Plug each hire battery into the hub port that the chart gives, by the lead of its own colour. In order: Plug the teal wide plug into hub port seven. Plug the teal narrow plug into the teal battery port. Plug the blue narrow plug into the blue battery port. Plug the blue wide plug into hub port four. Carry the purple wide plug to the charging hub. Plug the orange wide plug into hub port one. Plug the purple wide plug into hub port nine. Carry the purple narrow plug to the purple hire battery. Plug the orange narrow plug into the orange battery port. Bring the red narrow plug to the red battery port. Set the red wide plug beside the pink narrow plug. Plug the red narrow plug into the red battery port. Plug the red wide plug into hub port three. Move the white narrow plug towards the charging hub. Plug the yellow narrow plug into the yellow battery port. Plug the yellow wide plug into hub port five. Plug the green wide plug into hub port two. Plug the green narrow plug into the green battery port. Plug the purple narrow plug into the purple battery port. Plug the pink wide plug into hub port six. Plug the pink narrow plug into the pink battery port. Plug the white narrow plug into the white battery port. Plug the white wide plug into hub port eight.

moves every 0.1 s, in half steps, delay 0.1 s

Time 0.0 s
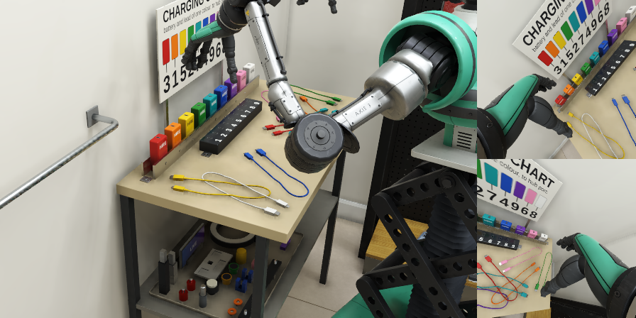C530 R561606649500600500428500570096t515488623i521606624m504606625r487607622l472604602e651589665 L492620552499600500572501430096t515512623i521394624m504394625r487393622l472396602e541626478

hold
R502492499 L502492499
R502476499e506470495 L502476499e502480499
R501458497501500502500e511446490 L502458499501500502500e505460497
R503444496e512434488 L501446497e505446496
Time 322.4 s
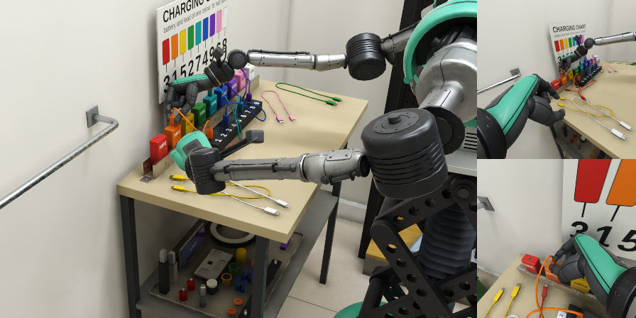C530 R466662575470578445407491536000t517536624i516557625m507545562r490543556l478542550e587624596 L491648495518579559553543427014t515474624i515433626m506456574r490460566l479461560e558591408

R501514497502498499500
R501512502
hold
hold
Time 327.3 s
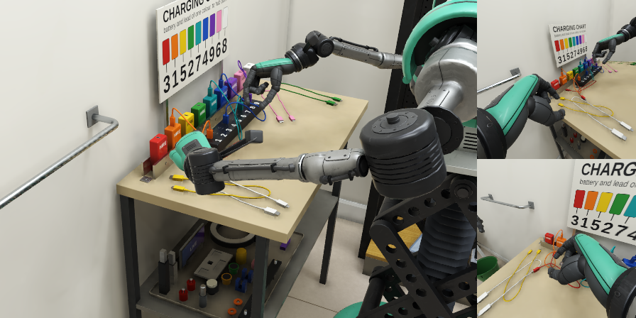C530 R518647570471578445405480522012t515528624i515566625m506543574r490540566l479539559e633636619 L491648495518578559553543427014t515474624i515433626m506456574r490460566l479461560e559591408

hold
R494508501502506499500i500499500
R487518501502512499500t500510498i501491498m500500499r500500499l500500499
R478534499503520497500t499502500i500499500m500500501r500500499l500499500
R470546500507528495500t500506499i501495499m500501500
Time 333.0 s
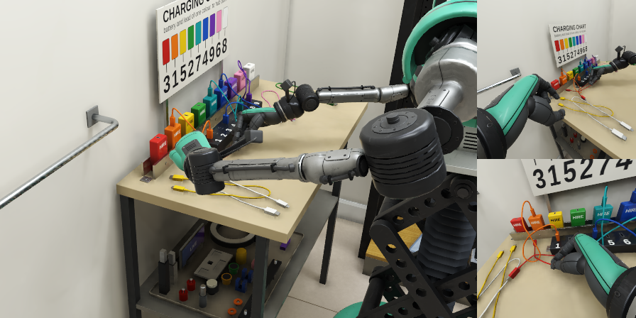C530 R508681577453567442419495559000t513542626i517550625m506544569r490540561l479539555e634646604 L491648495518579559553543427014t515474624i515433626m506456574r490460566l479461560e558591408

Rm500500497l500500498
Rm500500497r500501498l500501498
Rm500500497r500501498
Rm500500497l500501499
Rm500501498r499501499l500501499
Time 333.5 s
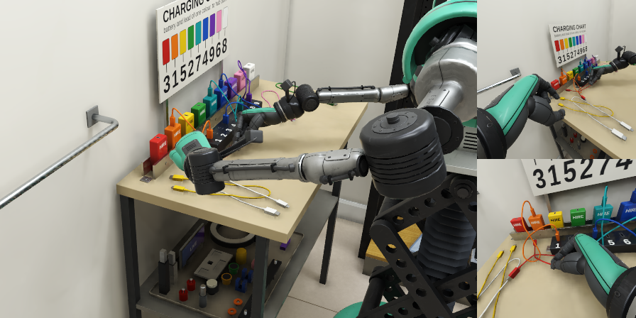C530 R508681577453567442419495559000t513542626i517550625m506544564r490541557l479540552e634646604 L491648495518579559553543427014t515474624i515433626m506456574r490460566l479461560e558591408

Rl500501499
Rm500501499r500501499l500501499
Rr500502499
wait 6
Rt502501498i500501500m500499502r500500501l501499502
Rm500498505r500498505l501498504
Rt502508497i502491497m500498507r500498506l501498505
Rt502516495i503485494m500499504r500499504
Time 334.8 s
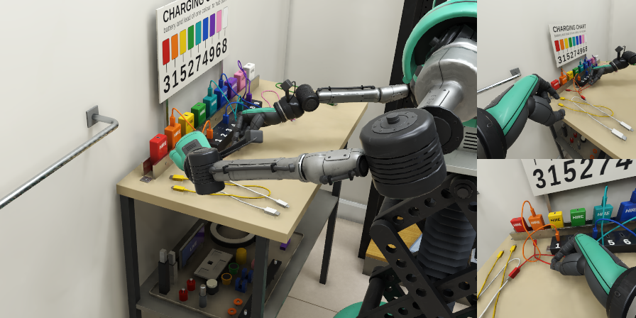C530 R508681577453567442419495559000t514541625i517552626m506544565r490542558l479541553e634646604 L491648495518579559553543427014t515474624i515433626m506456574r490460566l479461560e558591408

Rt502512497i502489496m500500502r500500502
Rt502502499i499499499m500500503r500500502l500500502
Rt501492499i497509500m500500505l500500503
Rt501490499i497511500r500500502l500500503
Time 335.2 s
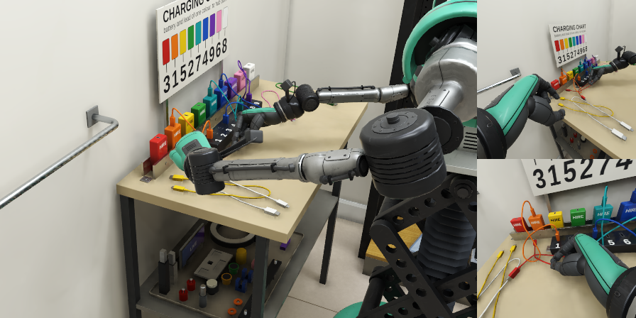C530 R508681577453567442419495559000t514541625i518551626m506543570r490541562l479539556e634646604 L491648495518579559553543427014t515474624i515433626m506456574r490460566l479461560e558591408

Rr500500502
hold
Rr500499501
Rr500499501
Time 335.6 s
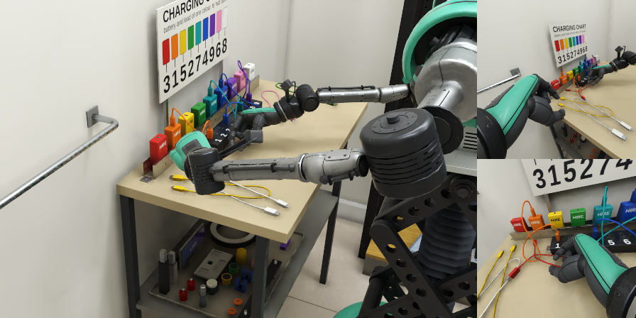C530 R508681577453567442419495559006t515532624i515562626m506543574r490541565l479539559e634646604 L491648495518579559553543427014t515474624i515433626m506456574r490460566l479461560e558591408

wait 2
R496500502505500496500
R492504501512500493500
R487506499519500487500
R484508498521502484500
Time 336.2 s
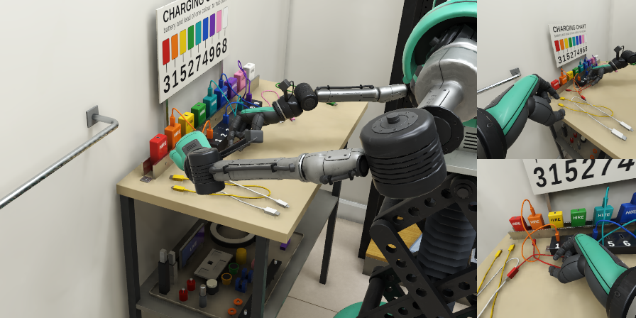C530 R507682577455570444419495559006t515532624i515562626m506543574r490540566l479539559e632646604 L491648495518579559553543427014t515474624i515433626m506456574r490460566l479461560e558591408

R487510499519502487500
R492512501512502493500
R496514502507500495500
R500512500
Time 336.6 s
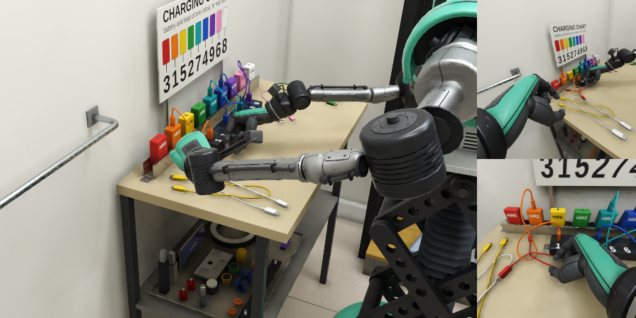C530 R505684578461580454419495559006t515532624i515562626m506543574r490540566l479539559e627647601 L491648495518578559553543427014t515474624i515433626m506456574r490460566l479461560e558591408

R500514500
R498512501m500501501
hold
L498500501
